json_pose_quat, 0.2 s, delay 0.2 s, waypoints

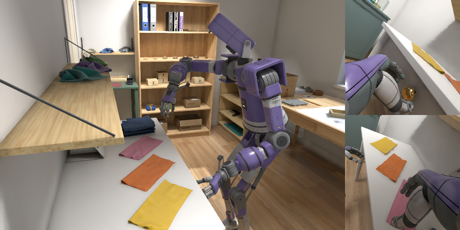R 479 -81 983, 0 0 -100, 66 75 1, 58, tips 15 10 124, 21 83 125, 4 83 125, -13 84 122. L 450 316 735, 93 -21 -29, -22 -97 0, 55, tips 15 -11 124, 21 -81 125, 4 -82 125, -13 -82 121. Base. Camera 827 1241 1460, -25 -91 -33, -97 26 2
{"right": {"position": [0.479, -0.081, 0.983], "rotation": [0.001, 0.354, 0.935, 0.002], "gripper": 0.058, "thumb": [0.015, 0.010, 0.124], "index": [0.021, 0.083, 0.125], "middle": [0.004, 0.083, 0.125], "ring": [-0.013, 0.084, 0.122]}, "left": {"position": [0.450, 0.316, 0.735], "rotation": [0.066, 0.799, -0.092, 0.590], "gripper": 0.055, "thumb": [0.015, -0.011, 0.124], "index": [0.021, -0.081, 0.125], "middle": [0.004, -0.082, 0.125], "ring": [-0.013, -0.082, 0.121]}, "base": [0.000, 0.000, 0.000]}

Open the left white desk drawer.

{"left": {"position": [0.460, 0.314, 0.732], "index": [0.021, -0.082, 0.125]}}
